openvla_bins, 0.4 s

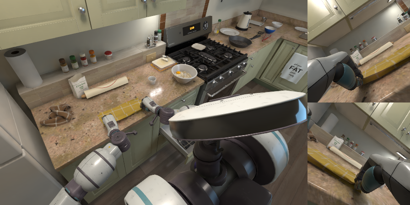R -78 30 1161, -40 20 90, -45 -89 0, 0, tips 21 45 154, 30 62 155, 6 60 153. L -293 134 1039, -41 19 89, 44 90 1, 0, tips 22 -48 154, 31 -65 155, 6 -62 154. Base. Camera 1796, 4 -71 -71

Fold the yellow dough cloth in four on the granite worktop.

132 133 126 147 118 138 0 128 128 128 128 128 128 128 128 128 131 132 126 148 118 140 0 128 128 128 128 128 128 128 128 128 128 128 128
